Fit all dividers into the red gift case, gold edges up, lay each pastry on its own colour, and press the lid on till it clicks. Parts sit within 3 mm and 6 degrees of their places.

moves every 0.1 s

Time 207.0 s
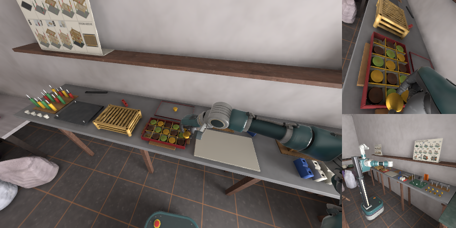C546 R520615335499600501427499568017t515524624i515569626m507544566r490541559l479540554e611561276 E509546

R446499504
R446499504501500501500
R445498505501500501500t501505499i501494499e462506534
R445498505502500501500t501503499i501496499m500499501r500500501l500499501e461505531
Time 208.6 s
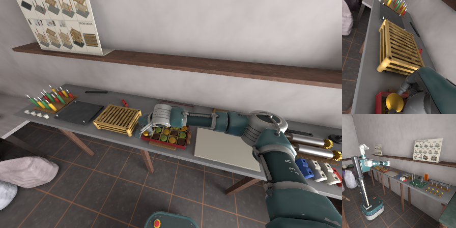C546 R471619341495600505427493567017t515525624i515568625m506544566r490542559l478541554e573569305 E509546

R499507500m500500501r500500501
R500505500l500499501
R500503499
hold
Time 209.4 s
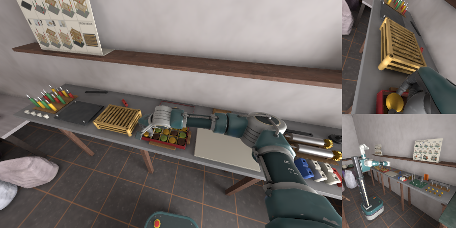C546 R472620341495600505427493567017t515524624i515569626m506544567r490542559l479540554e573571304 E509546

Rt500499500i500501500r500500501
Rt500498500i500502500
Rt500498500i500502500
Rt500497500i500503500
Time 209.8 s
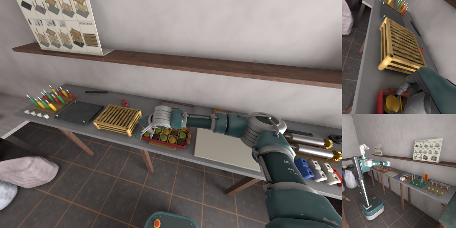C546 R472620341495600505427493567021t515522624i515571626m506544567r490542560l477540554e573571304 E509546

Rt500495500i500506500m500500502r500500502l501500502
Rm500498504l501499503
Rm500499505l501499504
Rm500500505r500500502
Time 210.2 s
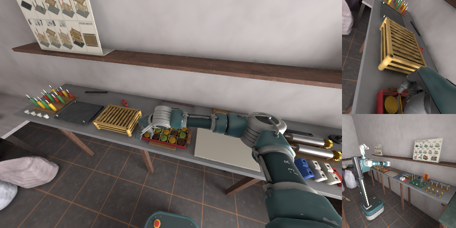C546 R472620341495600505427493567027t515518624i515576626m506543571r490542562l478539558e573571304 E509546

Rr500500502
Rr500500502l501500501
R499496499m500500501
R499490499r500499501
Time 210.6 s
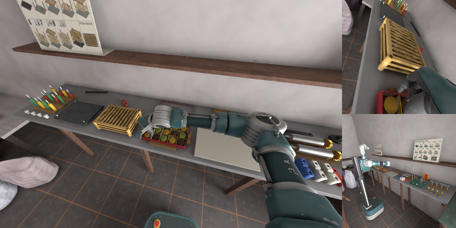C546 R472619341495600505427493567028t515518624i515576626m506544574r490542564l479539559e573570304 E509546

R499486500r500499501l500500501
R499487499
R499490499r500499501
hold
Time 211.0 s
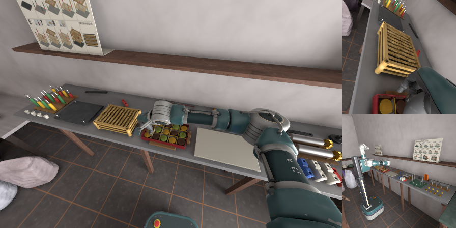C546 R472614341495600505426493567028t515518624i515577626m506544574r490540566l479539560e573567305 E509546

hold
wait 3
Rt500496500i501504500m500500504
Rt500488501i503514501m499505522
Rt500478500i506523500m498526543
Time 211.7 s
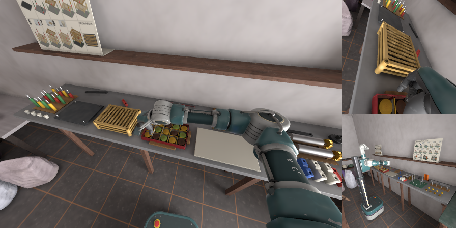C546 R472614341495600505427493567034t515514625i516581626m507543581r490540566l479539560e573567305 E509546

Rt500475499i506523499m498552546
Rt500481498i506513499m498552529
Ri504508498m503539509
Ri502503499m502519500
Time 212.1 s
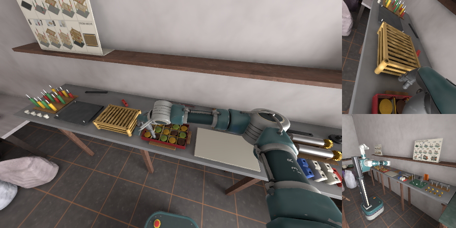C546 R472614341495600505426493567096t515489623i523603625m504598626r490540566l479539560e573567305 E509546

Rm502509499
R500500501500501500500t500502501i500497501m501498499
R507499510500506500500t500508501i500491501m500489499
R516499521499512499500t500511501i500486501m500488500e505496499
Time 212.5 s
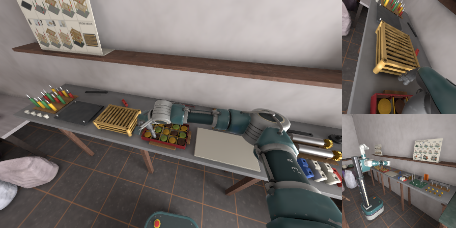C546 R473614343495600505429493570096t515490624i524602626m506601625r490540566l479539560e574567305 E509546

R523499529499516499500t500513501i500489500m500488500e505494499
R526499534499518499500i500490499m500488500
R527499535499518499500i500489500m500488500
R527499535499518499500t500503498i500488500m500488500
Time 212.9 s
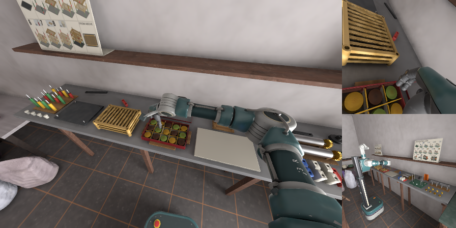C546 R484614357497600504449495586068t515503625i524586625m506585625r490540566l479539560e576566304 E509546

R527499535499519499500t500507499i500489500m500490500
R527498535499519499500t500510500i500495500m500495500
R527498535499519499500t500511500i500496500m500497500e495495503
R527499535500519499500t500503500m500498500e493494504
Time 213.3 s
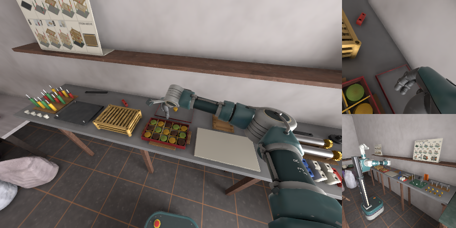C546 R497614372499600502476498597049t515512625i524577625m506577625r490540566l479539560e575565304 E509546

R527499535500519499500t501513498i499491498m500491498r500500498l500500498
R526500534499518499500t500502500i500499500m500499500r500501500l501500500
R522504529499516499500t500507500i500498500m500498500r500501500
R517509522500514499500t500498501i501504501m500504501r500500501l500500501
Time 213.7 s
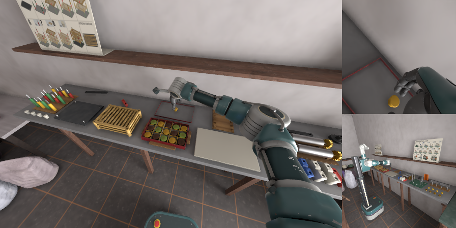C546 R509614387500600500502500600039t515519624i523573625m506573625r490541565l479539560e571564306 E509546

R509507511500508499500
R502502503t500498500
hold
Ri500501500
hold
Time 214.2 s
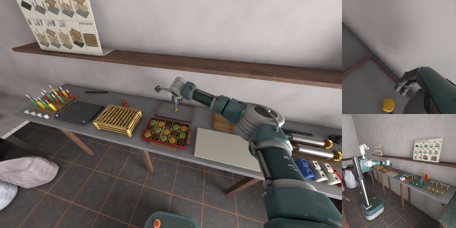C546 R511616390500600500509500600042t515518624i524575625m506575625r490540566l478539560e569565307 E509546

hold
R498508499
R498516499
R498520499
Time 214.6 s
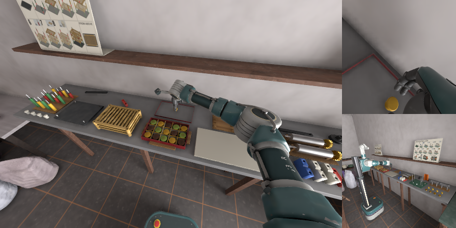C546 R511620390500600500509500600042t515518624i524575625m506575625r490540566l478539560e568567306 E509546

R499517500
R499510499
R499503499e499500500
Re500497500
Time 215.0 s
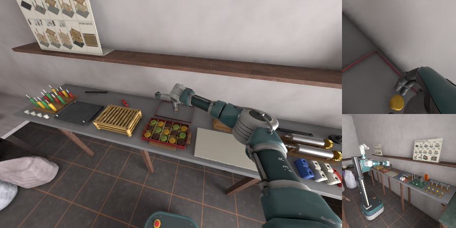C546 R511624390500600500509500600042t515518624i524575625m506575625r490540566l478539560e567569306 E509546

hold
hold
Rt500503500i500497500m500498500
Rt500505500i500495500m500495500
Rt500505500
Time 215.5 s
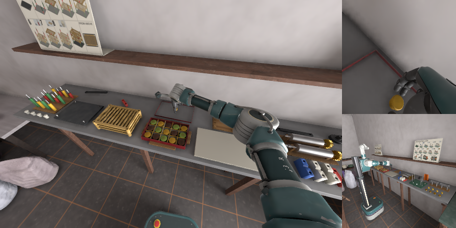C546 R511624390500600500509500600036t515522624i524573625m506572625r490540566l478539560e567568306 E509546

R499499499500500500500t500504500i500495500m500495500
Rt500504500i500495500m500495500
Rt500504500i500495500m500495500
Rt500504500i500495500m500495500
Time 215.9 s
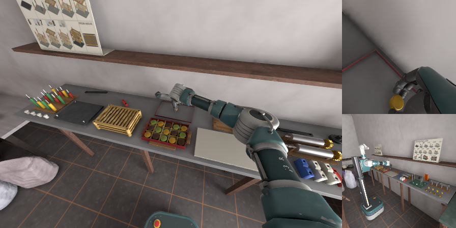C546 R511624390500600500509500600026t515526624i524567625m506566625r490540566l478539560e567568306 E509546

R499500499t500504500i500495500m500495500
Rt500505500i500495500m500495500
Rt499500500i500494500m500495500
Ri500494500m500500499
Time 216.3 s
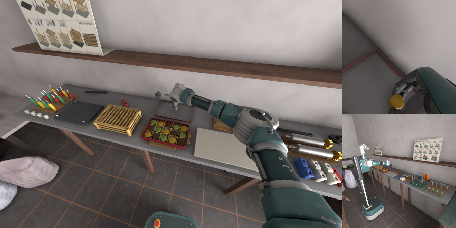C546 R511624390500600500509500600020t515527625i524562626m506562626r490540566l478539560e567568306 E509546

Rt500505499i499498499m500498499
Rt501513497i499498498m500497498r500500498l501500498
Rt502518495i499496498m500494498r500500497
R499498499i499494498m500493497l501500497
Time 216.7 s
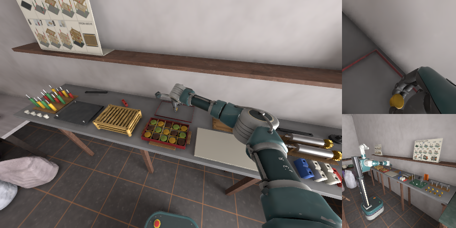C546 R511624390500600500509500600018t515530624i524562625m506562625r490540564l479539558e567568306 E509546

R499488499t501514496i499493498r500500497l501500497
R498478496i498492498r500500497
R495475484l501500498
R490479470r500500497l500500498
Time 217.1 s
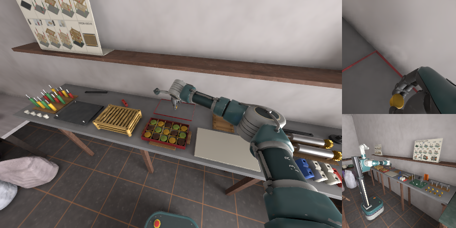C546 R510616386500600500509500600017t516530624i523562625m506562625r490540561l479539555e570566306 E509546

R486485460500499500500e514494496
R485492454500499500500r500501497l500500498e514497495
R484495451500499500500e511498496
R484495450r500501498l500501498
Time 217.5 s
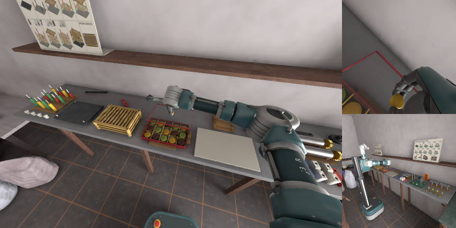C546 R503613366500600501508499600017t516530624i523562626m506562625r490541558l479539553e576564304 E509546

R484495451
R484497453499499500500
R486502461r499501499l500501499
R490507472e498504500
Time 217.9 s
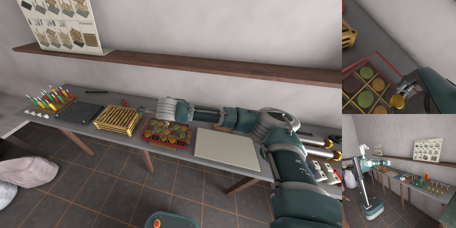C546 R497612348500600501507499600017t516530624i523562626m506562625r490541557l478541552e577565304 E509546

R494506485
Rr500502499l500501499
hold
hold
R499502499499499501500
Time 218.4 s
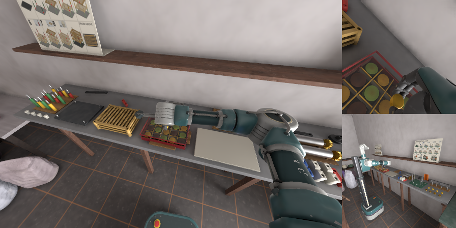C546 R497614346500600500507500600017t516530624i523562626m506562625r490543556l478542551e576566304 E509546

R498504499499498501500
R499505499499498501500
R499505499499499501500
hold
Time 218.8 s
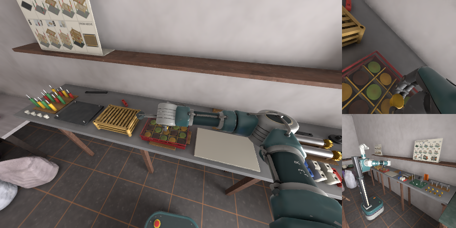C546 R496616346498600498504502600017t516530624i523562626m506562625r490543556l478542551e577567303 E509546

hold
hold
R499501499
R499503500499500501500
R499504500
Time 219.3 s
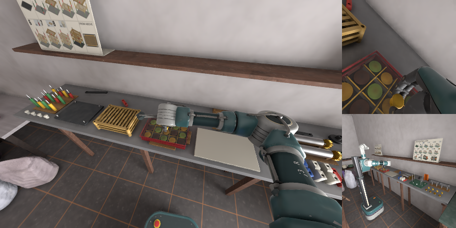C546 R496617346497600498504503600017t516530624i523562626m506562625r490543556l478542551e578568303 E509546

R500503499
hold
hold
R500500498
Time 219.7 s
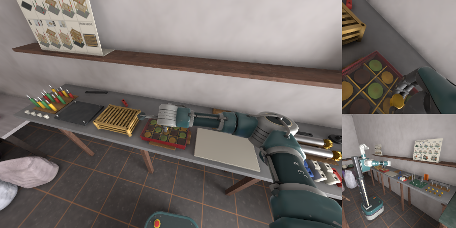C546 R497618346497600497504503600017t516530624i523562625m506562625r490543556l478542551e578569302 E509546

R500500497
R500500497
R500501498501500500500
R499502498502500500500
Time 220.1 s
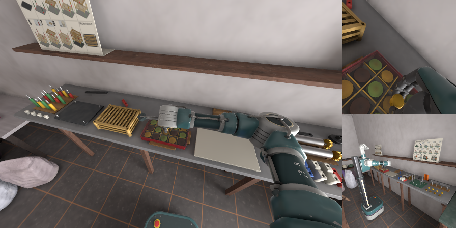C546 R497619345497600498504502600017t516530624i523562626m506562625r490543556l478542551e579569302 E509546

R499502499502500500500
R498502499
R498502500
R498501500501500500500
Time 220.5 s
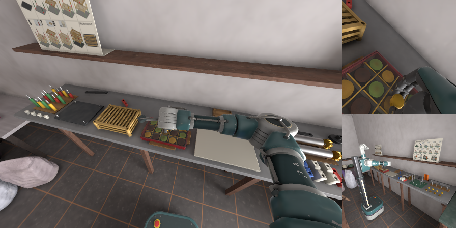C546 R497620346497600500505500600017t516530624i523562625m506562625r490543556l478542551e578570302 E509546

hold
R499500499
hold
Rt499513496i500493497m499494498
R499502499
R499505499
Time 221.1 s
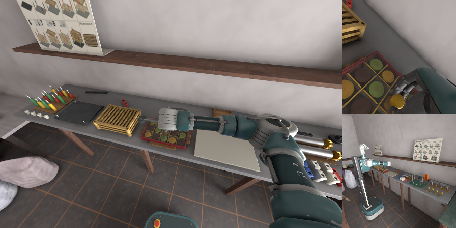C546 R497620346496600501505500600017t515530624i524561625m506562625r490543556l478542551e578570302 E509546

R499509499
R499512499
R500515499t501514497i498494499
R500518499
